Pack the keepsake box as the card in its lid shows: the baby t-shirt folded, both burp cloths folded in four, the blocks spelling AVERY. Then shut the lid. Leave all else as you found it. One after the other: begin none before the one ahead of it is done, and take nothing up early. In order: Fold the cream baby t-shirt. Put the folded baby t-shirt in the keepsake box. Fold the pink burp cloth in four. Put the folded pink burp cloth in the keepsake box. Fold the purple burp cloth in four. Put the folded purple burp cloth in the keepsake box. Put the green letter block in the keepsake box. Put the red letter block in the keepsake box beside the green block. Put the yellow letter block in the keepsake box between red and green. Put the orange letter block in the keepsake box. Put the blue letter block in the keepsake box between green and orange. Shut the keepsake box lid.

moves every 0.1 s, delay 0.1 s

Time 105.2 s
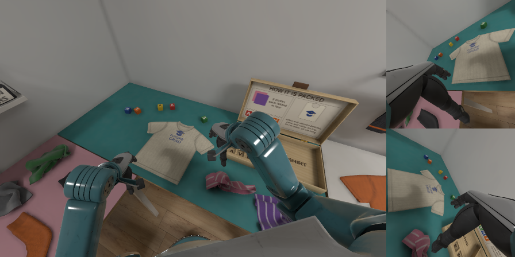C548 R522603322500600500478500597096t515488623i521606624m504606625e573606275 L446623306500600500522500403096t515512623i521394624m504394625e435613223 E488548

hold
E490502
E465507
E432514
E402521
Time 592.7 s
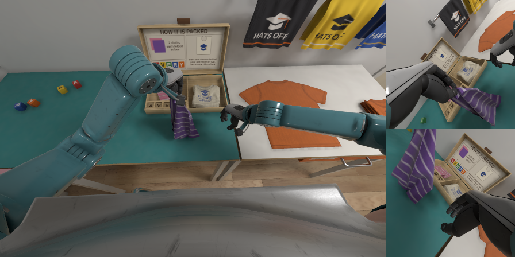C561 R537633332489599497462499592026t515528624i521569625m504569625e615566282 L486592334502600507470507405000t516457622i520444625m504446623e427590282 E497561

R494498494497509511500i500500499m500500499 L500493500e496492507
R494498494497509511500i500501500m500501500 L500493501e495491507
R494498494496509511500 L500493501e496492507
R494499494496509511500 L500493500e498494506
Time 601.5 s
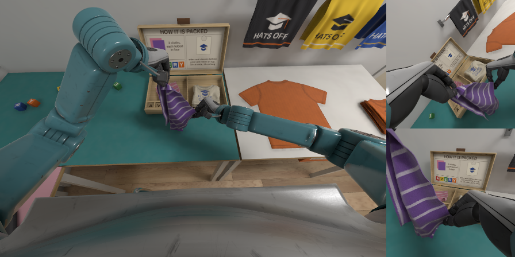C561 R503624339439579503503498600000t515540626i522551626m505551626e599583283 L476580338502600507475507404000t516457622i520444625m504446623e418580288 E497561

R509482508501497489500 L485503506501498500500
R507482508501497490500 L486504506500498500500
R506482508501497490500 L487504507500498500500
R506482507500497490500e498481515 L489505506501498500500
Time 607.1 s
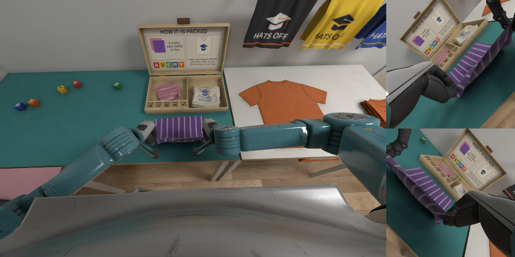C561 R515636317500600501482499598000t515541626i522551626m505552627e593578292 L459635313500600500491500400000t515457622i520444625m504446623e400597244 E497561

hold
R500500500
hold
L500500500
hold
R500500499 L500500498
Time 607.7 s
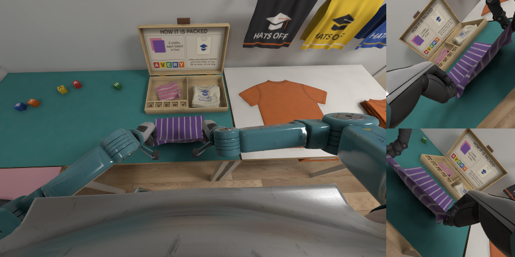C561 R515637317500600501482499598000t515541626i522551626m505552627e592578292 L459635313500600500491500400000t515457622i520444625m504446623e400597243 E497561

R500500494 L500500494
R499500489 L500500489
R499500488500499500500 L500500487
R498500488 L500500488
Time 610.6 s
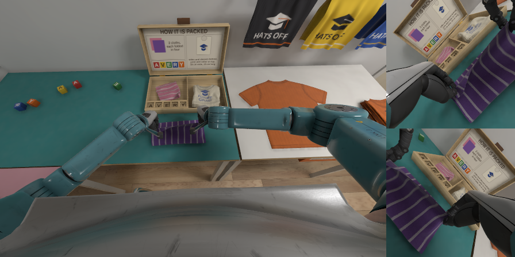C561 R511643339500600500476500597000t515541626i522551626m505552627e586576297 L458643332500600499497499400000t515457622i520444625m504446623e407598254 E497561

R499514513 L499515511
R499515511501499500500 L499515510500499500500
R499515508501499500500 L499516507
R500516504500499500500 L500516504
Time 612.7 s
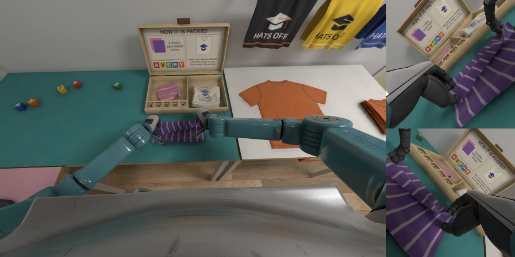C561 R511654345497599512475488596021t515529624i521565625m504565625e583582293 L457654336500599513499513401023t515472624i521434626m504435625e410602249 E497561

R500500501501501500500i500498500 L500500502t500499500
R500501503t500505499i500495499m500498499 L500500505501499499500
R500501504502502500500t500502500i500499500m500499500 L499500508502498499500
R499501505502502501500t500501500i500499500 L499500509502498500500i500502500
R499501505502503501500t499500500 L499500509502498500500t500498500m500501500
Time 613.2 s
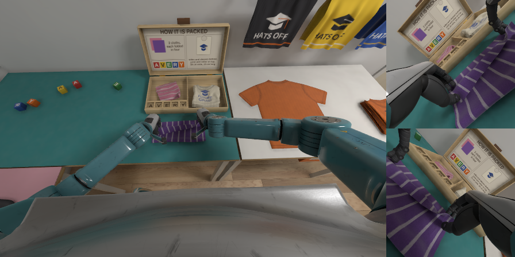C561 R511655346497599514476486596017t515531624i521561625m504563625e582583293 L457654338501599514500514401022t516471624i521435626m504435625e411602250 E497561

R500500507502503500500t500507498i500495498m500498499e496499502 L499500510502498500500t500493498i500506498m500503499
R500500507503502500500t500503500i500498500m500499500 L499501511501498500500t500498499i500503499m500501499
R500500508503502500500t501508498i500495498m500497499 L499500511501498500500t500493498i500506498m500503499
R500500507502502501500t500497501i500503501m500501501 L499500511502498500500t499501501i500499501m500501501
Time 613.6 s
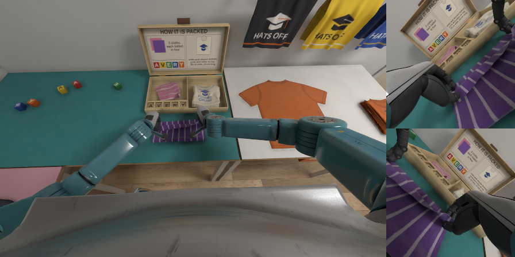C561 R510655349497598517480482596012t515534623i521559624m504562625e581583293 L456655343500599516503516401014t516467623i521439624m504437625e414602252 E497561

R499499507503501501500t500503500i500498500m500498500 L499499510t500500501i500499500m500500501e502499507
R499500506504500501500t501508498i500495499m500497499 L499500509502500500500t500495499i500503500m500502500e500498507
R500500506504500500500t501514495i499490497m500494498 L499500508503500501500t501500500i500501500m500501500
R500497505t501512496 L500497506t500502501i500499501m500501500
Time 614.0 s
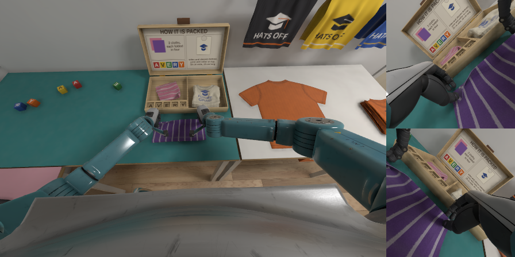C561 R510655352496598522482478596007t516537623i521557625m504561625e579584293 L456654347500598519505519402012t515466624i521440625m504438625e415602255 E497561

R500493502501500500500t500504499i500497499m500498500 L500493503m500499500
R500490501t500500501i500499500m500501501 L500491502m500499500
R500490500t500498501 L499492501i500499500
R500490500t500498501i500500501 L500492501
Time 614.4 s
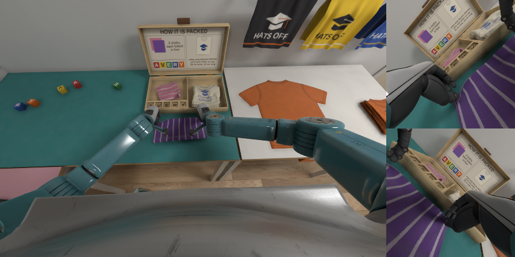C561 R510652353496597524482476595000t516541622i521555624m504557624e580584293 L456652349499598521505521402014t515468625i521439626m504439625e415602256 E497561

R500490500t500498501 L500491500
R500492500t500498501 L500493500
hold
Rt500494501i500505500m500503501
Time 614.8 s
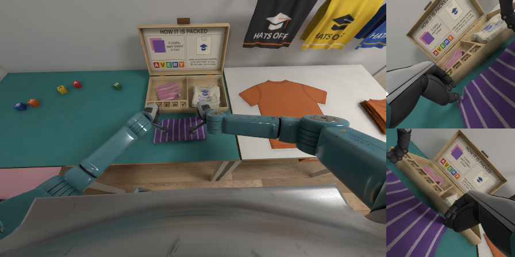C561 R510648353496597524482476595003t515539623i521555625m504558624e581582294 L456649349499598520505521402015t515468625i521439625m504438625e414601256 E497561

hold
Rm500502501
hold
hold
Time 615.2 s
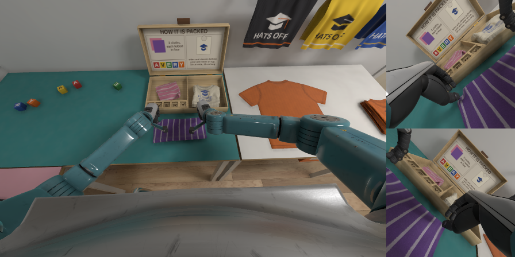C561 R510648353496597524482476595012t515533624i521560625m504561625e581582294 L456648349499598521505521402015t515468625i521439625m504438625e414601256 E497561

R503496499499499500500t500496500i500504500m500504500 L502496498499505500500t500504500i500496500m500496500
R507491497497498500500 L503493496497511500500t500507500i500492500m500493500
R508489497496498499500 L503491495496513501500i500493500
R508490497496498499500 L504491495496513501500
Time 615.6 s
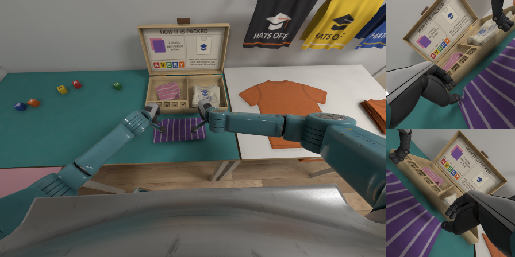C561 R512645353496598521480478596019t515530624i521563625m504564625e584581294 L457646348501598518495518402024t515473625i521434625m504434625e411600257 E497561

R508490496497497499500 L504492495497513500500
R508489496497497500500 L504492495497513500500
R508490496496498500500 L505492495496512500500
R508491496496498499500t500497500i500503500m500502500 L506493495496512500500t500502500i500498500m500498500
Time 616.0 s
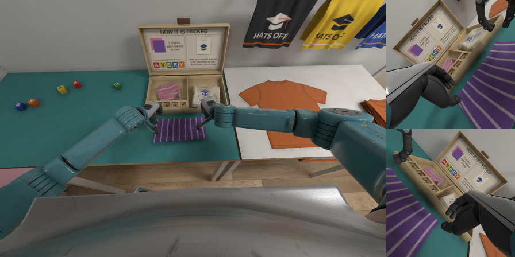C561 R515641351496599516476483596020t515529624i521564625m504565625e589577295 L459643346503599513476513404029t515475625i521431625m504431625e405595260 E497561

R509492495497497499500t500495500i500505500m500504500 L507495495498514501500t500507500i500493500m500493500
R509493494498496499500t500496500 L510497495498515501500t500509500i500491500m500491500
R511494494498496499500 L512499495498515501500
R511494494498496499500 L512500495499515501500m500496500
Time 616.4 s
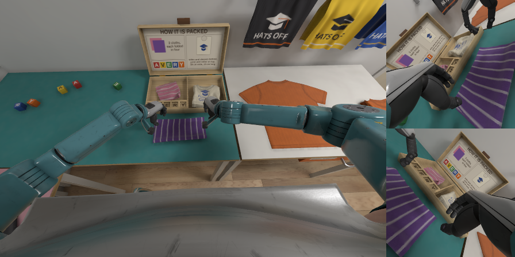C561 R519638348497599512472488595028t515525624i521569625m504568625e594573295 L462641343504600508456509411043t515482625i521424625m504424625e401591264 E497561

R511494494498496500500 L512501495499516501500
R510494493497496500500 L512501494498516501500
R511494494497496499500e512488499 L513500495498515500500
R511494494498496499500e511488499 L513500495499515500500
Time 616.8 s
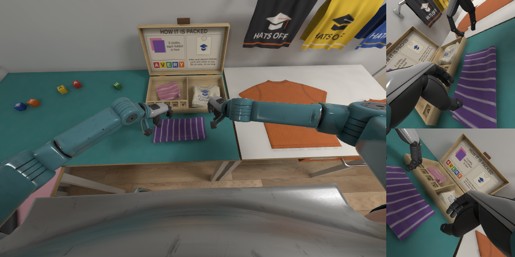C561 R524635345497600508466491594029t515525624i521569625m504569626e600570294 L468641341504600506436507423047t515484625i521422625m504422625e400587268 E497561

R511494494498496499500 L513500494499516501500
R511495493497497499500 L513500494499516501500
R510495494498496499500 L512501495499515501500
R509495495498496499500t500499500i500501500m500501500 L512502495498515501500t500502500i500498500m500498500
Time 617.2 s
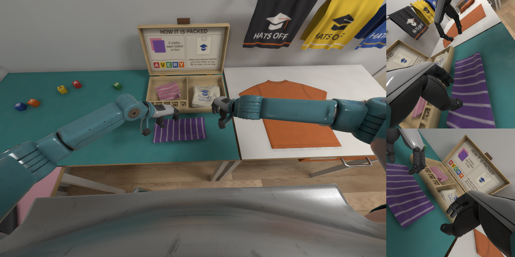C561 R529633342498600505461495592029t515525624i521569625m504569626e605565293 L473641339504600504420505440047t515484625i521422625m504422625e401584273 E497561

R508496495498497500500 L511504495499515501500t500503500
R506497495498498500500 L510506496500514500500m500498500
R505498496m500501500 L509508497500514500500
R505499496499498499500 L509508497499514501500
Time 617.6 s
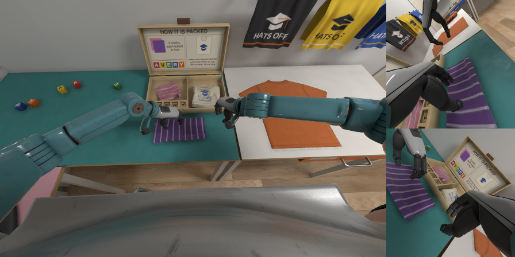C561 R532631340498600502457497590030t515524624i521570625m504569626e608562291 L478644337503600502409504459052t515486625i521420625m504420625e404583277 E497561

R505499496499498499500 L509508497499514501500
R505499496499498499500 L509508497500514500500
R504499496 L508510496500514500500
R503499497499499500500 L507511497500513501500
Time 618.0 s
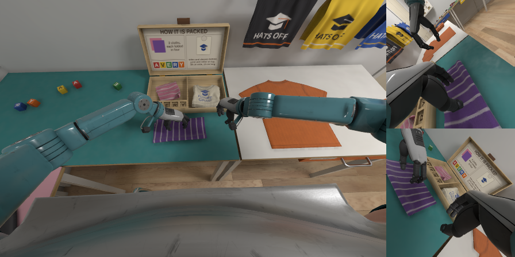C561 R534631339500600501454499589031t515524624i521570625m504570626e610561290 L482647335503600501402503479052t515487625i521420625m504420625e409583281 E497561

R502499498499499500500 L506512498500509500500
L503512499500504500500
L501508500
L501503500
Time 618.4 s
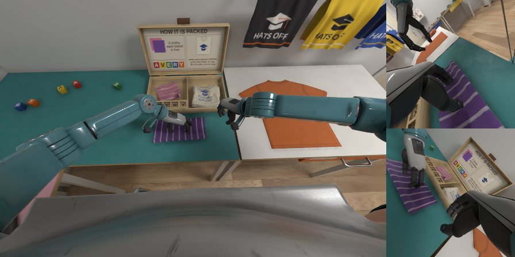C561 R535630338500600500453500588031t515524624i521570625m504570626e611560290 L484652334502600500401502490052t515487625i521420625m504420625e414585283 E497561

hold
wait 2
L499502500
L500505500
L500506500
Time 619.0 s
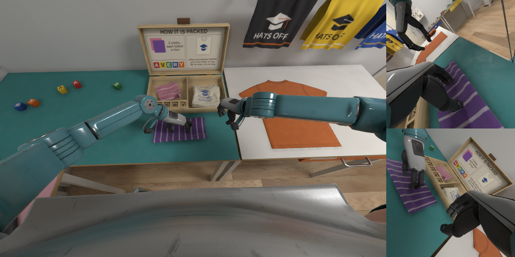C561 R535630338500600500453500589031t515524624i521570625m504570626e611560290 L484653334502600500401502490052t515487625i521420625m504420625e415585283 E497561

L500506500
L500506500
L500506500
L500505500
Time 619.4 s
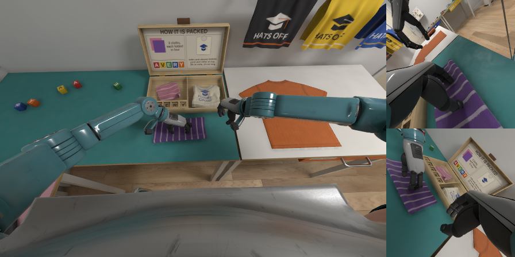C561 R535630338500600500453500589031t515524624i521570625m504570626e611560290 L484656334502600500401502490052t515487625i521420625m504420625e416586282 E497561

L500500500
hold
Lt500499500
hold
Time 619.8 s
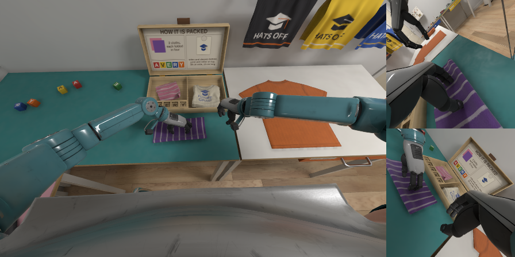C561 R535630338500600500453500589031t515524624i521570625m504570626e611560290 L484656334502600500401502490052t515487625i521420625m504420625e417586282 E497561

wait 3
L500502500
Lt500499499
L500503500
hold
hold
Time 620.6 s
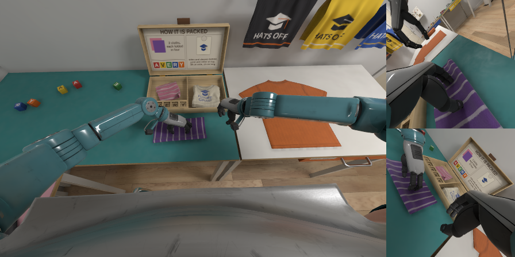C561 R535630338500600500453500589031t515524624i521570625m504570626e611560290 L484656335502600500401502489052t515487624i521420625m504420625e417586282 E497561

hold
Lt500492500i500505500m500502500
L500503499t501485499i499510499m500505499
Lt501480498i499512498m500506499
Lt502482497i500511498m500507499
Lt501487497i500509498m500507499
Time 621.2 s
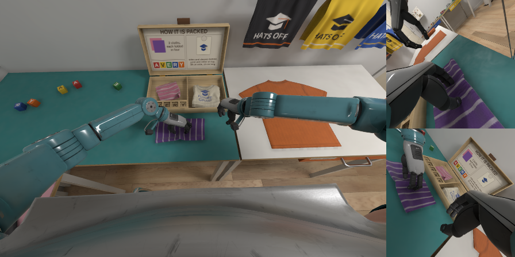C561 R535630338500600500453500589031t515524624i521570625m504570626e611560290 L484656335502600500401502489035t515476623i521428625m504424624e417586282 E497561

L500502500500500499500t501491498i500508499m500507499
L499502500i500506499m500506500
L499503500t500495500i500505500m500505500
Li500504500m500504500
